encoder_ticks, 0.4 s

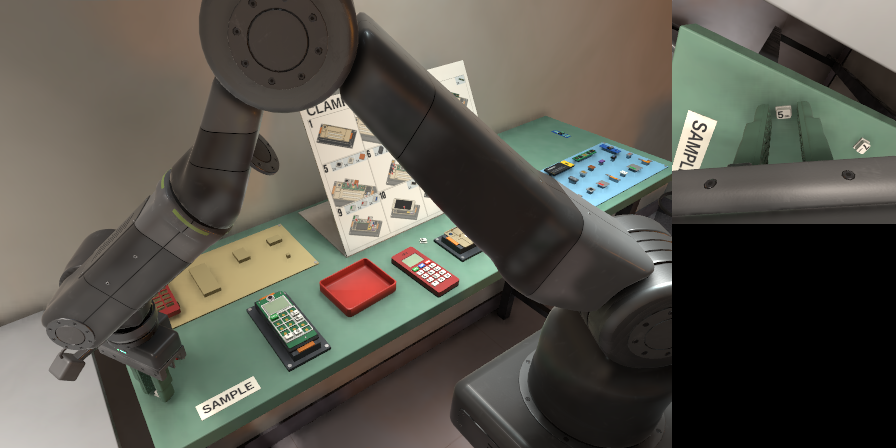R joints -59 57 74 0 49 -64, 412 459 17, 0 0 -100, 84 54 0, 22. Torso joints 462. Base. Camera -87 442 594, 70 -41 -58, -53 -85 -4
1378,2701,2889,2049,2600,1324,22,462,0,0,2048

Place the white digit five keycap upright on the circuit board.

1378,2701,2889,2049,2600,1324,10,462,0,0,2048
